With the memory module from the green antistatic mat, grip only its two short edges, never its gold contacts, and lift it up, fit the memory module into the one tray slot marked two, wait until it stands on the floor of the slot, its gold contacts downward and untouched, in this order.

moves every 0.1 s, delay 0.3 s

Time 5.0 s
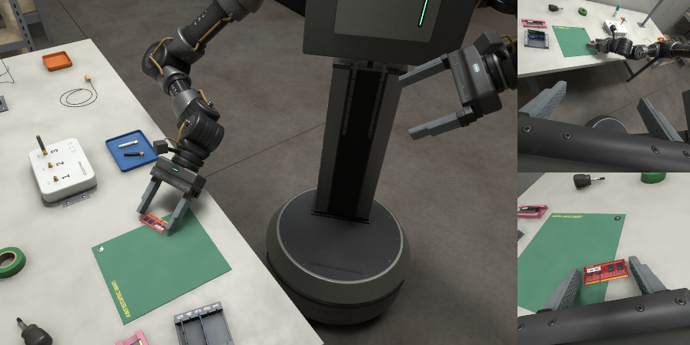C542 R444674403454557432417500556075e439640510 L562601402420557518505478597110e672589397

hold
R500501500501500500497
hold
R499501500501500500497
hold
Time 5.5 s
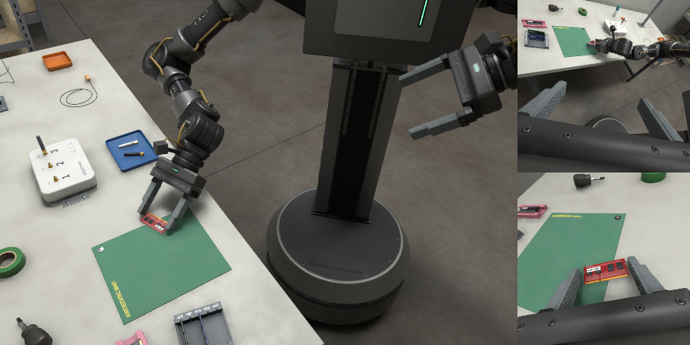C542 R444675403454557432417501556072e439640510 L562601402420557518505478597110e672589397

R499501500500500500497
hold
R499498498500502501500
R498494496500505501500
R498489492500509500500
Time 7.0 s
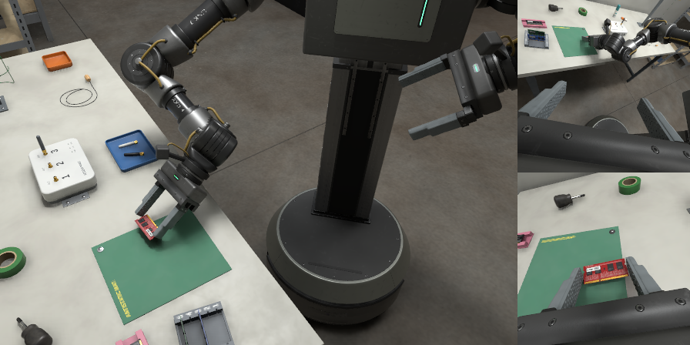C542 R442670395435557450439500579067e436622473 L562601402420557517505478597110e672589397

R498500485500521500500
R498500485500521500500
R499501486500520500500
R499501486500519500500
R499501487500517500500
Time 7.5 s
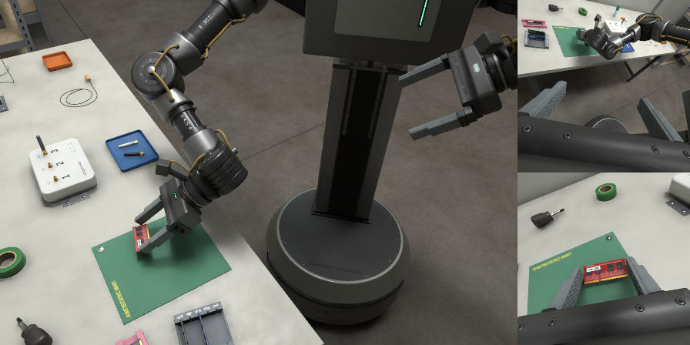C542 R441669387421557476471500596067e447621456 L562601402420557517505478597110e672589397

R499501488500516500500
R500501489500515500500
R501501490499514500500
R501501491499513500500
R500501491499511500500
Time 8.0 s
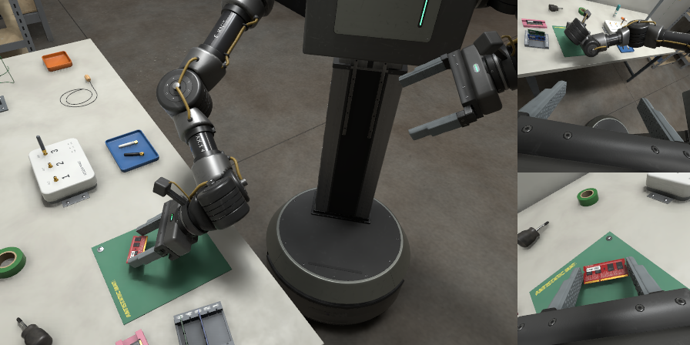C542 R440670381418557501501500600067e463625445 L562601402420557517505478597110e672589397

R500502492500510500500
R499503493500508501500
R500505494500507501500e535494485
R500506495500506500500
R501507496500505500500
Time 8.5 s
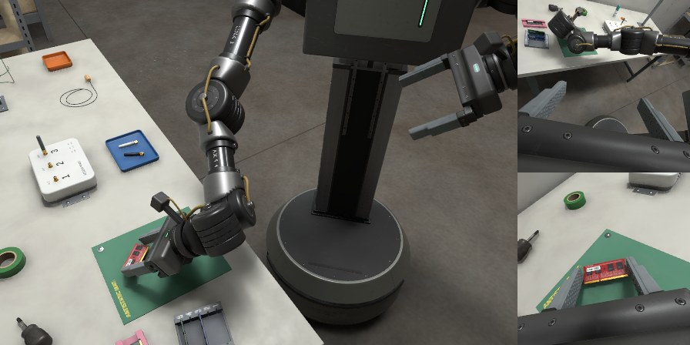C542 R440671377420558519523500597067e480626437 L562601402420557517505478597110e672589397

R500506496499503500500
R501505497499502500500
R500503498
hold
hold
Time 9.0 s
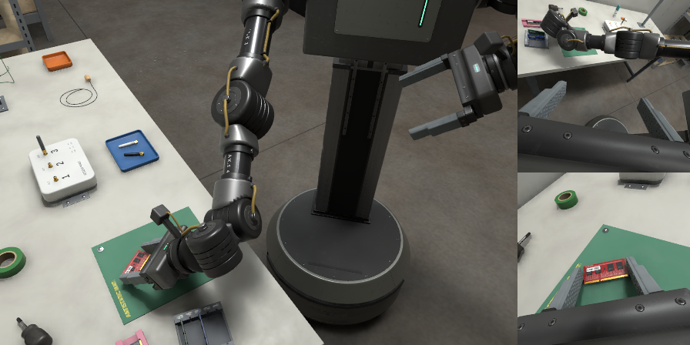C542 R440674375422557527533500594067e493623431 L562601402420557518505478597110e672589397

hold
R500500500500500500513
hold
hold
hold
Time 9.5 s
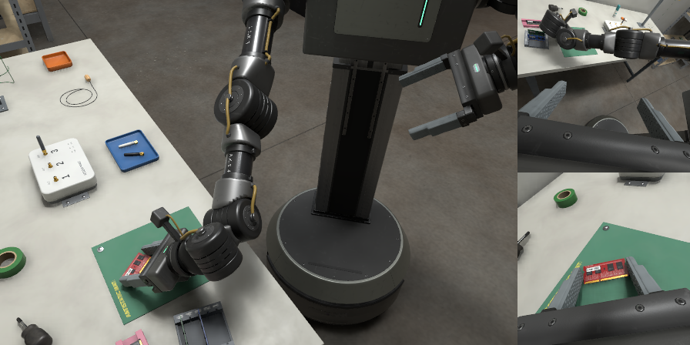C542 R440675374423557528534500594067e494622430 L562601402420557518505478597110e672589397

hold
R500500500499500497500
R499499501498500494500
R499499501496500489500
R499499501495500486500
R498499500494500483500
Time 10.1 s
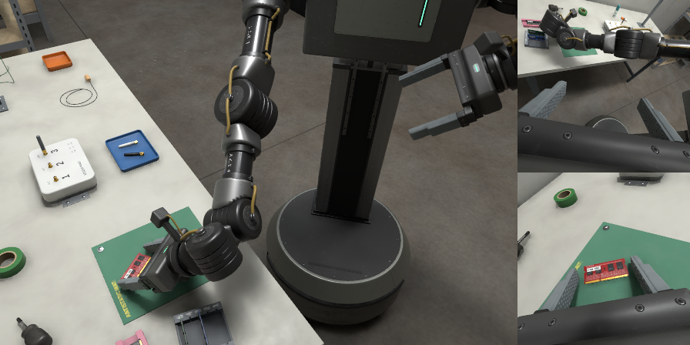C542 R440675374423558527534500594080e494622430 L562601402420557518505478597110e672589397

R499499501494500481500e479504509
R499500501494500480500
R500500500493500480500
R499500500493500481500
R500501501493500480500
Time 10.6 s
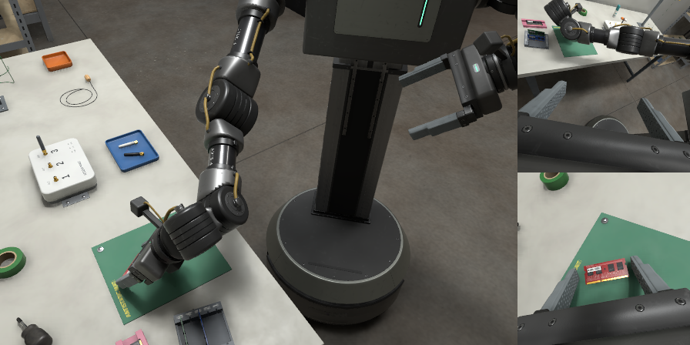C542 R440674374440577522534500594080e483624434 L562601402420557518505478597110e672589397

R500501501493500480500
R500501500493500480500
R500501500493500480500
R501500499493500481500
R500499500493500481500
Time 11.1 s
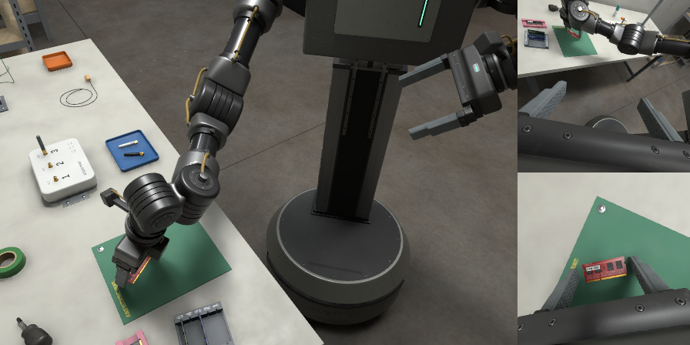C542 R439674374468594511534500594080e477627438 L562601402420557518505478597110e672589397

R501499500493500480500
R501499500493500480500
R501499500493500480500
R500499500494500481500
R500499500494500481500
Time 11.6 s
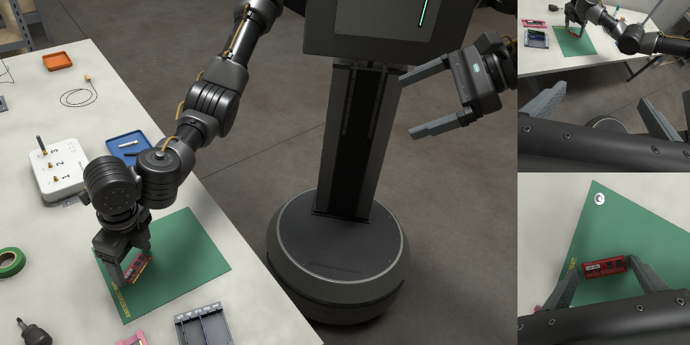C542 R439674374501600499534500594080e475626439 L562601402420557518505478597110e672589397

R500498500494500482500
R500499500494500484500e486482497
R500499500495500486500
R500499500495501488500
R500500501496501490500
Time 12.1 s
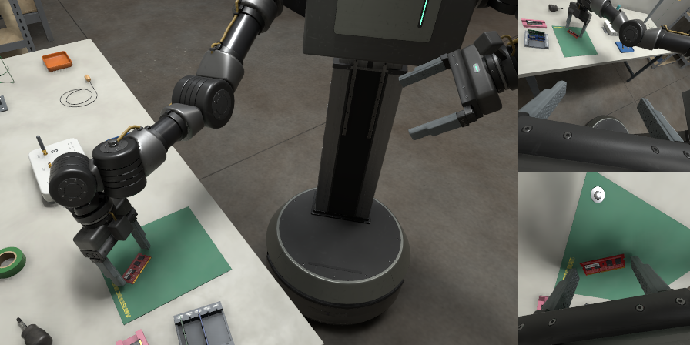C542 R440674374533594489534500594080e471620437 L562601402420557518505478597110e672589397

R500501500497500492500
R499500500498500494500
R499499500498500495500
hold
R500500500
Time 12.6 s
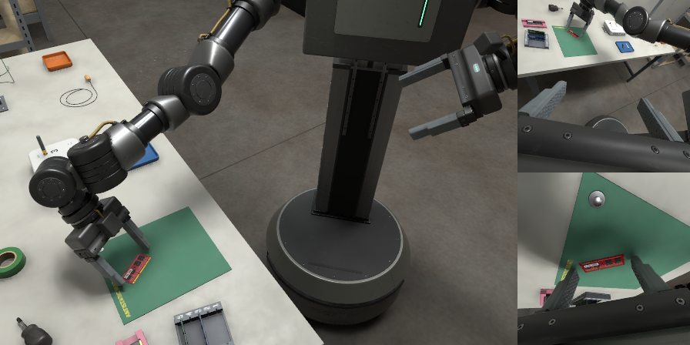C542 R440674374550585482534500594080e465613437 L562601402420557518505478597110e672589397

hold
hold
hold
R499501500500500500497
R499503500
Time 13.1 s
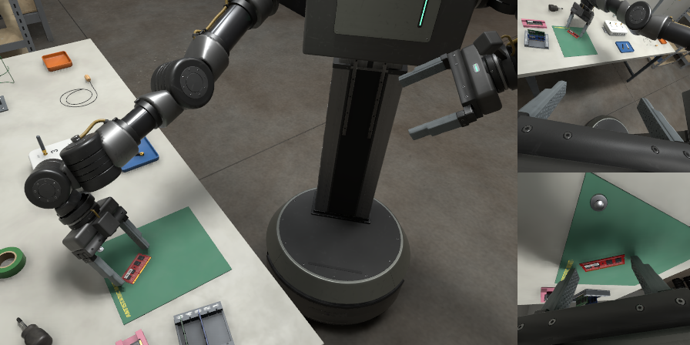C542 R440674374554582480534500594080e462611437 L562601402420557518505478597110e672589397

R499503500
R500503500500500500497
hold
hold
hold
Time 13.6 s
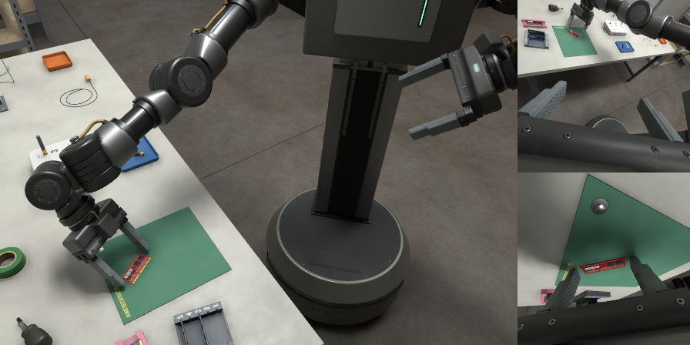C542 R439675374554582480534500594075e461611438 L562601402420557518505478597110e672589397

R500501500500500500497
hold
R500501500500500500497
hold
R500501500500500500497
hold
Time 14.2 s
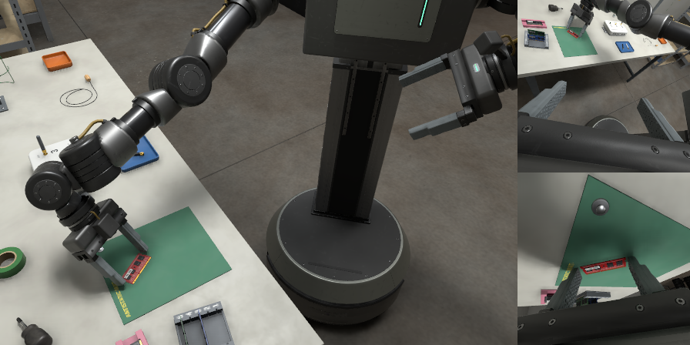C542 R439675374554582480534500594072e461610438 L562601402420557518505478597110e672589397

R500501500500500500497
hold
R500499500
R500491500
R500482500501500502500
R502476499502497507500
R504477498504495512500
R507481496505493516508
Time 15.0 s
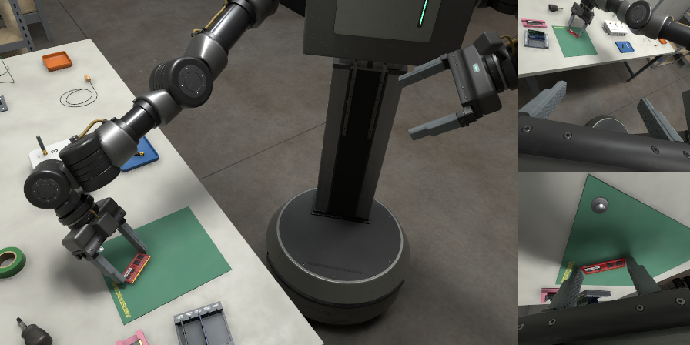C542 R439674374554582480534500594067e462611438 L562601402420557518505478597110e672589397

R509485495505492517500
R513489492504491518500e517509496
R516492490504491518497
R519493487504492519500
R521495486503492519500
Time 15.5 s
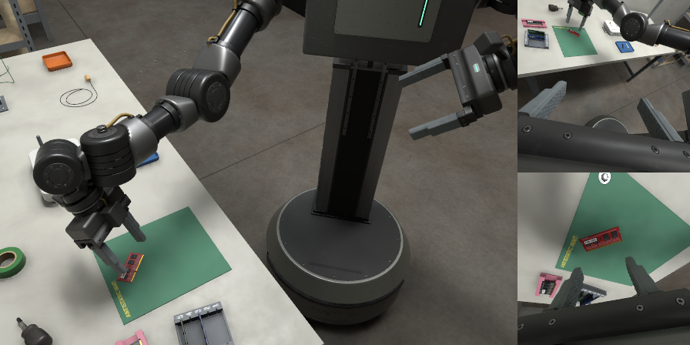C542 R442664373535593490525501597065e470616435 L562601402420557518505478597110e672589397

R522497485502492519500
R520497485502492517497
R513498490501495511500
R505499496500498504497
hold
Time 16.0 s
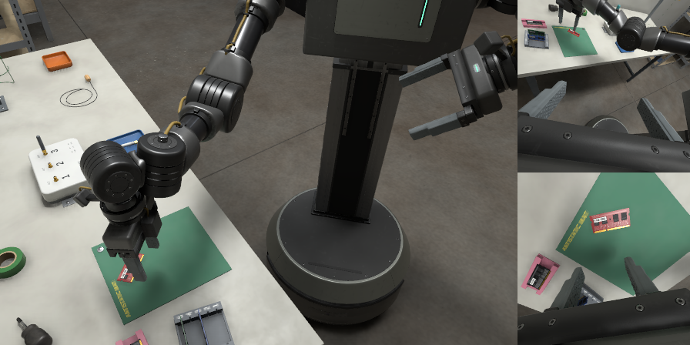C542 R451661366505600499511501599059e478620433 L562601402420557518505478597110e672589397

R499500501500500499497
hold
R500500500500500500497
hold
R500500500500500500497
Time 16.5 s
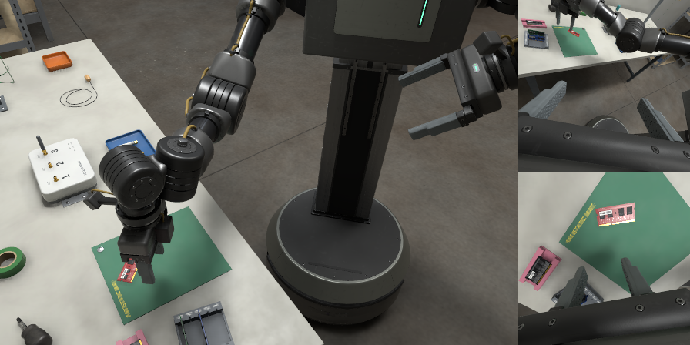C542 R453661364499600499508501600053e481620433 L562601402420557518505478597110e672589397

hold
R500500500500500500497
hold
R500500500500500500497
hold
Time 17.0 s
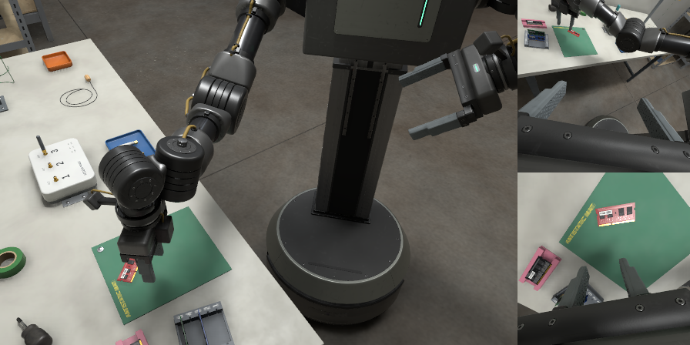C542 R453661364499600499508501600044e481620433 L562601402420557518505478597110e672589397

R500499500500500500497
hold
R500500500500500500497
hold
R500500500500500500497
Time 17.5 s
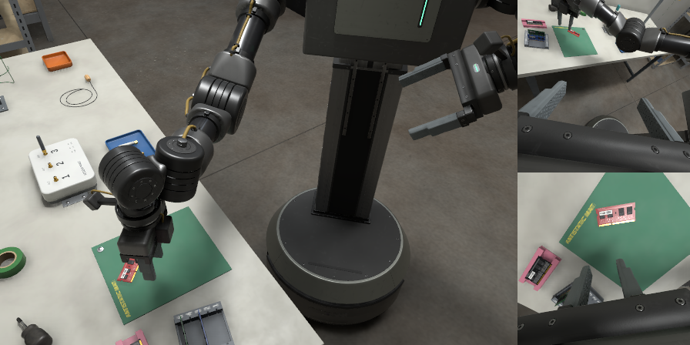C542 R453661364499600499508501600038e481620433 L562601402420557518505478597110e672589397

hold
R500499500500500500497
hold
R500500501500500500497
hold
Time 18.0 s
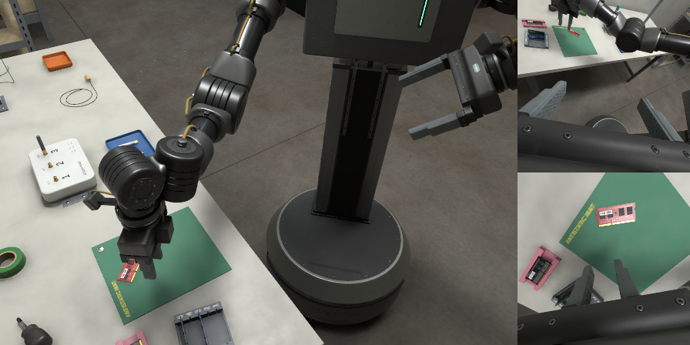C542 R453661364499600499508501600029e481620433 L562601402420557518505478597110e672589397

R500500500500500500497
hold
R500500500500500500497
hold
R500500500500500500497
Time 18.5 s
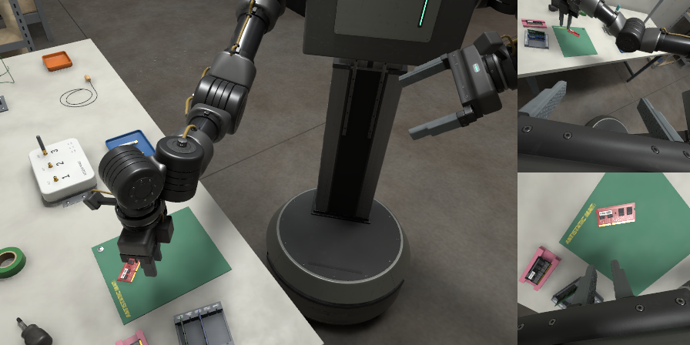C542 R453661364499600500508501600023e481620433 L562601402420557518505478597110e672589397

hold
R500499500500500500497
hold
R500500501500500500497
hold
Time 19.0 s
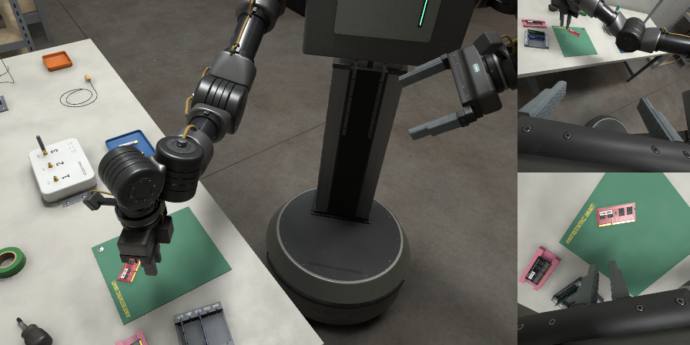C542 R453661364499600500508501600014e481620433 L562601402420557518505478597110e672589397

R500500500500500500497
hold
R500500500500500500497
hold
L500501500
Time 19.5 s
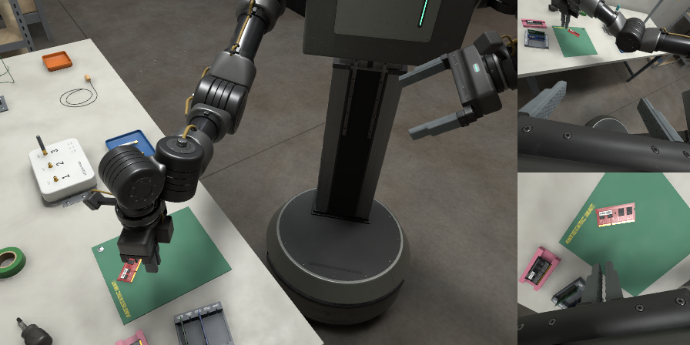C542 R453661364499600500508501600007e481620433 L562601402420557518505478597110e672589397

R500505500e500507500 L500506500e500506500
R500514500e500515500 L500514500e500514500
R500523500e500523500 L500522500e500522500
R500526500e501525500 L500525500e500525500
R500525500e500525500 L500524500e500525500
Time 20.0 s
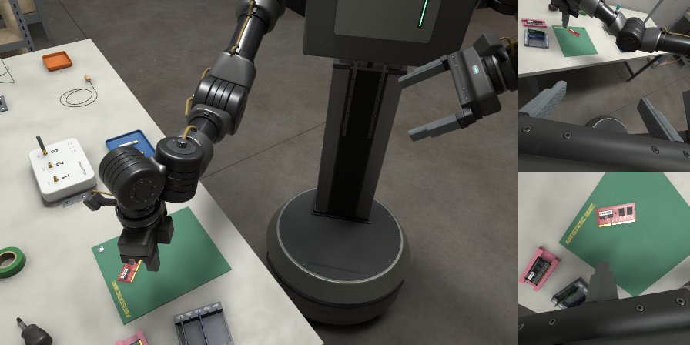C542 R453662364499600499508501600000e481621433 L562602402420557517505478597110e672589397

R500519500e500521500 L500519501e500520500
R500509500e500512500 L500510500
Re500503500
hold
L500500501
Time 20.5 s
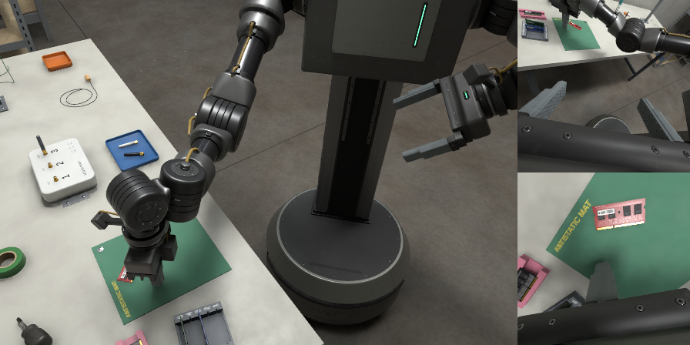C542 R453674364499600500508500600000e481632433 L562613402420557518505478597110e672600397

hold
hold
R497500502499500497540
R494499505499501494540
R489498508499502490540
R486498509499502487540
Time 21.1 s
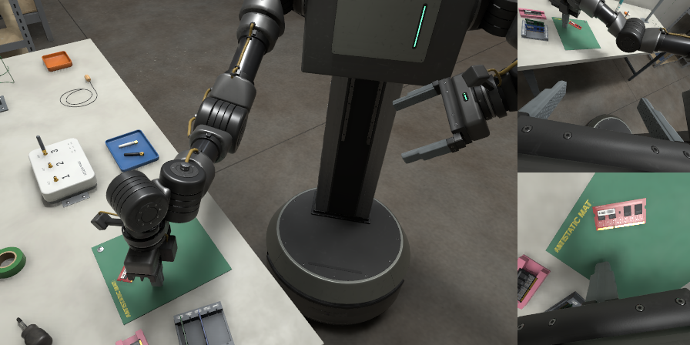C542 R453674364499600500508501600000e481633433 L562613402420557518505478597110e672601397

R483497510499502485540
R484497510498502485540
R485497510498502486531
R485497510499502487500
R486496508499502488500
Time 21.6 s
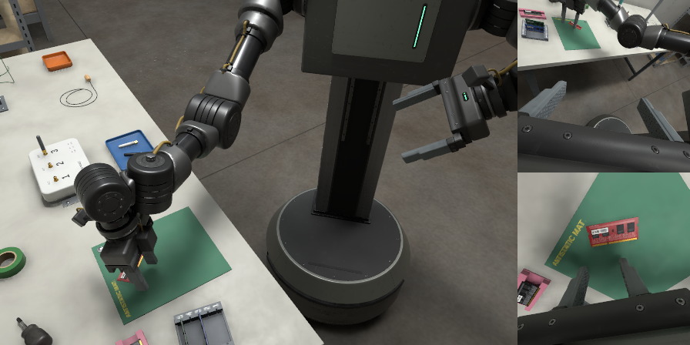C542 R447673368518598497511501599055e477630433 L562613402420557518505478597110e672601397

R488497508499502489500
R488498507499502490500
R490499507499501491500
R491500505499501492500
R492502505500501493500e484480502
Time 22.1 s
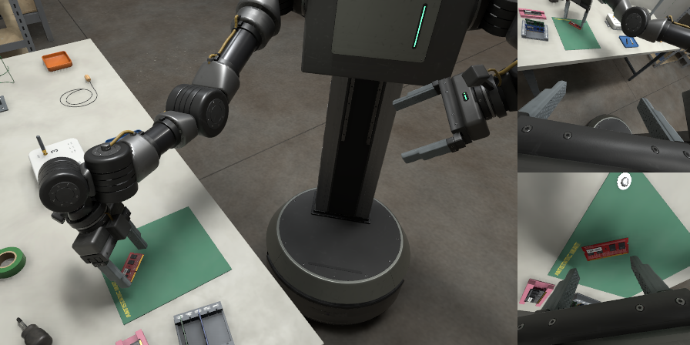C542 R441671372538592494514501599079e469624434 L562613402420557518505478597110e672601397

R494503503500501495500e486482502
R496506502500501497500e489490503
R499507501e495497502
R500507501e497499501
R500504500499500500500e500499500
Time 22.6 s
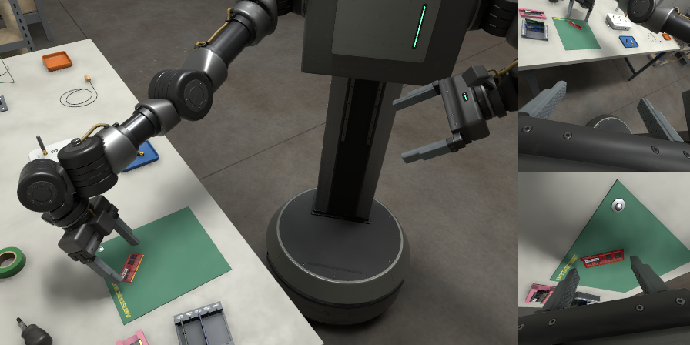C542 R437672375549587493516500599079e462615435 L562613402420557518505478597110e672601397

Re500499500
hold
hold
R500501500500500500497
R500503500
